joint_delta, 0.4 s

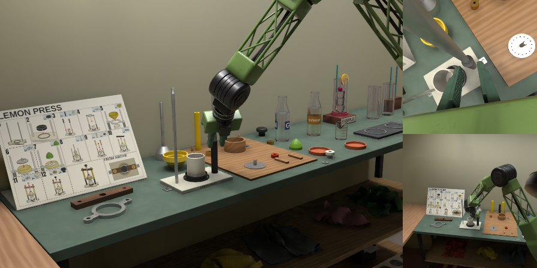R joints -17 33 110 -56 41 118, 832 103 109, 32 -47 -82, -83 -56 0, 29. Torso joints 560. Base. Camera 439 1525 536, 28 -92 -25, -96 -29 -3

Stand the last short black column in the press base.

R479439484592586460500 B500500500
